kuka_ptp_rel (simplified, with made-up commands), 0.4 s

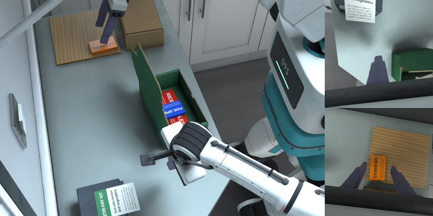R joints 113 52 -106 77 -84 75 -163, 620 -360 997, 38 4 -92, 12 -99 0, 72. L joints 131 47 -119 97 129 -75 59, 476 182 1031, 7 -33 -94, 29 -89 34, 0. Torso joints 300. Base. Camera 577 657 1931, -9 -58 -81, -99 15 0

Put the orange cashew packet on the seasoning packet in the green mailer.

R: PTP_REL {A1 -4.45, A2 1.11, A3 -0.92, A4 2.45, A5 -2.65, A6 -5.03, A7 1.89}
R: GRIP(64.8)
